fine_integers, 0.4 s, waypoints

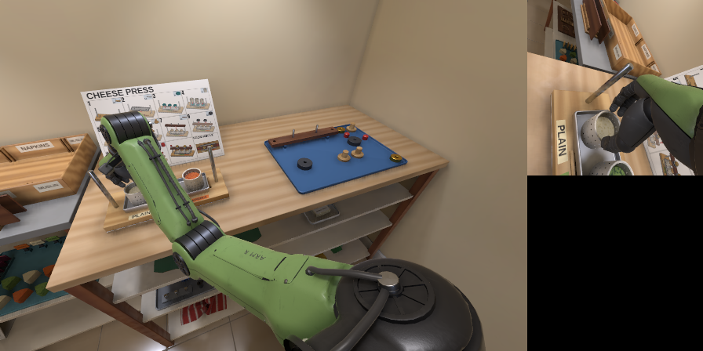R 669 -6 962, 9 -11 -99, 82 57 1, 45, tips 15 16 125, 24 76 126, 6 76 126, -10 41 60. Base. Head -38 41. Camera 116 -52 1352, 59 -46 -66, -61 -79 0
66914,-582,96206,13961,26646,-818,4460,1540,1650,12461,2379,7573,12588,610,7647,12556,-997,4120,6019,0,0,0,-6608,7206

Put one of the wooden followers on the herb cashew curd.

66918,-584,96215,13960,26648,-815,5429,1544,1253,12460,2378,8119,12586,609,8156,12553,-996,4002,6487,1,0,-2,-6584,7217
